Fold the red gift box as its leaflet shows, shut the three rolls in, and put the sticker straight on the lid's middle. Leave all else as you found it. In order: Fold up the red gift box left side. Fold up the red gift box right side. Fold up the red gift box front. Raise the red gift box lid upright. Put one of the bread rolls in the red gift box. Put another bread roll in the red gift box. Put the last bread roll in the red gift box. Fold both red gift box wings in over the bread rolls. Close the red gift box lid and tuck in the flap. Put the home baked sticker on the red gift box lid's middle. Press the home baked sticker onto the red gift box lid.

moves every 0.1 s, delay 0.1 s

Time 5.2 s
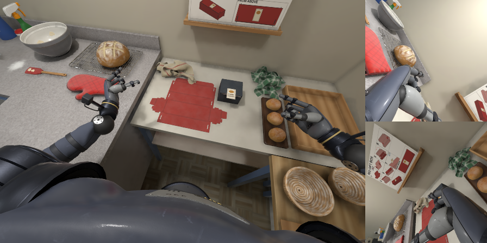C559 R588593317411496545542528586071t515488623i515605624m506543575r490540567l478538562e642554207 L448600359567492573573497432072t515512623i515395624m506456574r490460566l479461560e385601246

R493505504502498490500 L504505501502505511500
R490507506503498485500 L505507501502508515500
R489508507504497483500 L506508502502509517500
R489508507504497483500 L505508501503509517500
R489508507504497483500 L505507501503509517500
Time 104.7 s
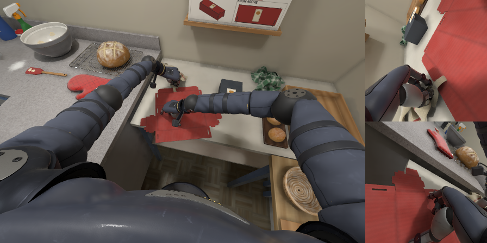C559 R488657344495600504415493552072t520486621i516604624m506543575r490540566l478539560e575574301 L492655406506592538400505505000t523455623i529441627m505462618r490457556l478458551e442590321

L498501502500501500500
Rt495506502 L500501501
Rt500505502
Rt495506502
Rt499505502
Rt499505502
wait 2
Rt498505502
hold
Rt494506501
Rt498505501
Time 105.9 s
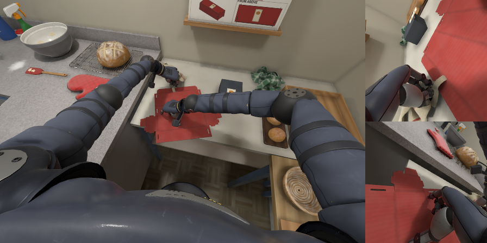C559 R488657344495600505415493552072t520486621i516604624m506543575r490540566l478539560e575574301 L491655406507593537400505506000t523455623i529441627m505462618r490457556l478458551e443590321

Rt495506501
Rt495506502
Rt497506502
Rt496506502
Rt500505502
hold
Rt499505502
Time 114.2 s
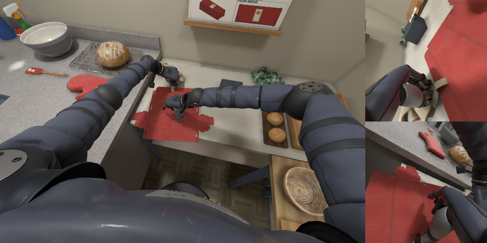C559 R493649346491600500418492557069t516489623i516604624m506543575r490540566l478539560e580568301 L491655406507593537400505506000t522454622i528441627m505462618r490457556l478458551e443590321

R526497518489513506500t499499500 Lt496490496i495515495m501495504
R527498518489513506500
R526498519489513507500
R522500522489513507500 Lm500497502l500501500
R517502524490513508500 Li496516495r500501500
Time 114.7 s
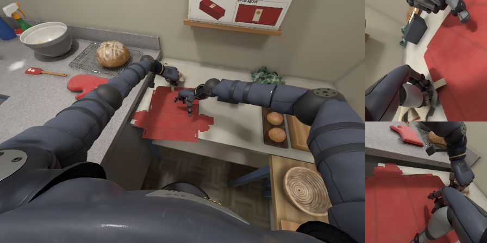C559 R505647355478596484435497576071t516488623i516604624m506543575r490540566l478539560e588571298 L491655406507593537400505506000t521455623i525441628m505460620r489456555l478457550e443590320

R511504526491513510500 Lt496488496
R507506528492513511500
R504507529493512510500 Lt496488495
R503507528493512510500 Li496517494m500498501
R502508523494510509500 Lt496488494
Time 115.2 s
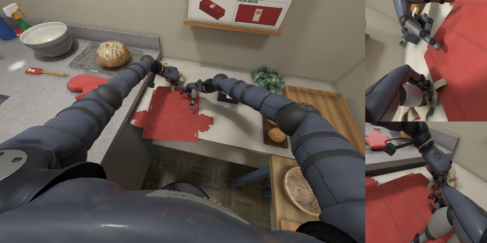C559 R509649370456587477454501589071t515488623i516604624m506543575r490540566l478539560e582582295 L491655406507593537400505506000t521455623i525440628m505460620r490457555l477458550e442590320

R500509518496508506500 Lt496488495
R498509512498505503500
R497510507
R496510504
R496509502500500500500 L500499499
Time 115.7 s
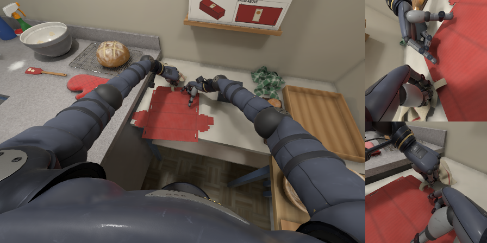C559 R509654377447581476463503593071t515488623i516604624m506543575r490540566l478539560e569587296 L491655406507593537400505506000t521455623i525441628m505460620r490457555l477458550e443590320

R497506501 L500495498498499499500
L499490496496498498500
L499487494496498498500
R501500500i499503499 L500488493496499499500
L500488492497499499500t497485494i496517494m500499501
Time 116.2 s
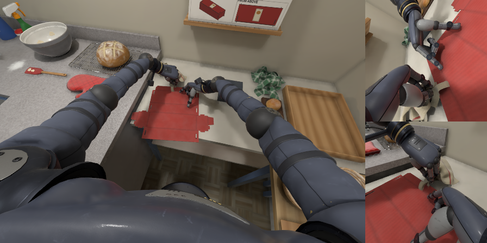C559 R507656377447581477463502593070t515488623i517603625m506543575r490540566l478539560e563588296 L491652404508594533400507503000t520456623i525441628m505460620r490457555l477458550e439590320

Ri498504498 L500488492t497482492i495519493m500501500
Ri497505498 L500489490499500499500t498478489i495520492m500502499
L500490489t499475487i495521491m500504498
Ri497506497 L500491489t499472485i494523490m500505497
Ri496507497 L501492489t500469482i492523490m499506496
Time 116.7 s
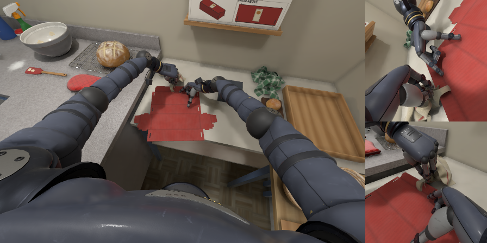C559 R507656377447581477463502593071t515488623i517603625m506543575r490540566l478539560e563588296 L490646399508595531400508502000t521456624i528444627m505461620r490457555l477458550e431590318

L502492489i490521491
L501493489
Ri497506497 L501494489i493523490
L501494490
L501493491i494524489
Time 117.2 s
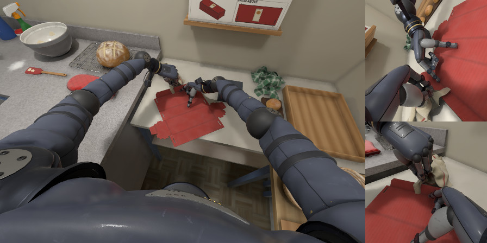C559 R508656378447581477463502593072t515487623i515607623m506543575r490540566l478539560e563588296 L491644394508595531400508502000t520456624i524443627m505461620r490457555l477458550e424591315

Ri498503498 L500493493
L500493495i494524490
L500493496t500469483
L500493496
L500492496t500468482m499506496
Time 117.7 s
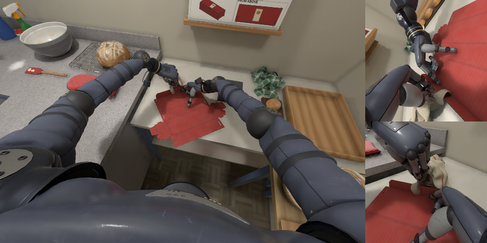C559 R507655378446581477463501593071t515487623i515604624m506543575r490540566l478539560e563588296 L491641391509595531400508502000t520456624i524444627m505461620r490457555l477458550e420590314

Ri497506497 L500491497
L500492497
Ri496507497 L500494499m499506496
hold
R502504499498501499500 L501496500
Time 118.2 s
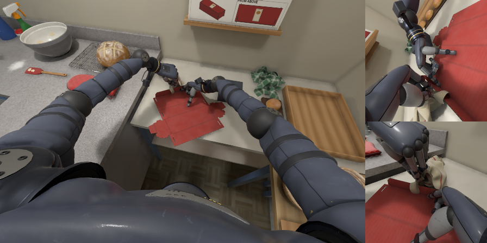C559 R507655378446581478462501593072t515487623i517606624m506543575r490540566l478539560e563588296 L490639390508595531400508502000t520456624i524444627m505461620r490457555l477458550e419590313

Ri495504497
Ri494504497
Ri494503498
hold
R502504499i494503497 L500496500
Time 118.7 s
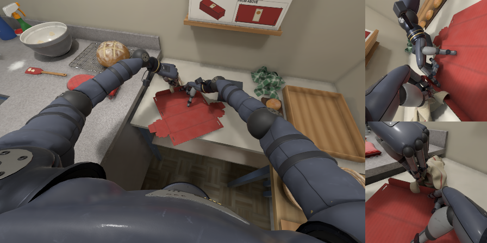C559 R507655378446581478462501593073t515487623i516607623m506543575r490540566l478539560e564588296 L491639390509595531400508502000t520456624i524444627m505461620r490457555l477458550e419590313

R502506498 L500495500
R503508496i494502498 L500494500
R503509495 L500494500
R502507495i498499501 L500496500
R503508494 L501495500
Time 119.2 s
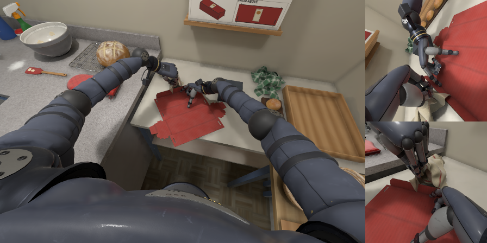C559 R508657377446581478463501593074t515487623i513610621m506543575r490540566l478539560e565589295 L491638390509595531400508502000t520456624i524444627m505461620r490457555l477458550e418589313

R503509494i498496501 L501494500
R503509494t499500500i498495502 L501494500
R503510494i498494502 L500494500
R503512493i497493502 L500493500
R503513493i496491503 L501493500
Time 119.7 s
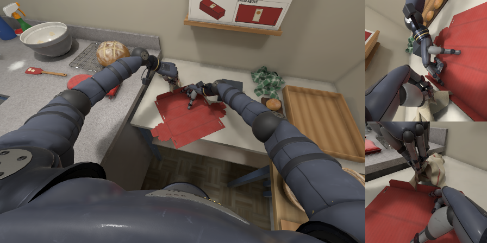C559 R509658375446581478463500593074t516488623i517611622m506543575r490540566l478539560e568590294 L490637389508595531400508502000t520456624i524444627m505461620r490457555l477458550e418589314

R503513493t497501500i495490503
Ri494488503
Rt495501500i494487504
Ri494486504
Rt494502500i493485504
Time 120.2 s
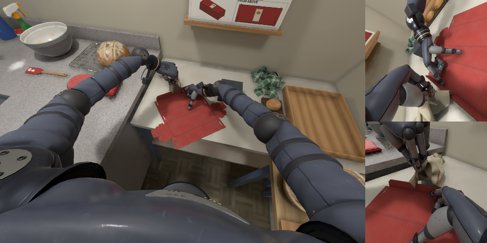C559 R509658375445581478463500593075t518487623i517611622m506543575r490540566l478539560e569591294 L491636389509595531400508502000t520456624i524444627m505462619r490457555l477458550e418589314

Ri493484504
Rt494503500i493484504 L501493500
Rt492504501i493483504 L501491500i494524489
Rt495505501 L501489499
R502513494t494506502i493483504 L501489499
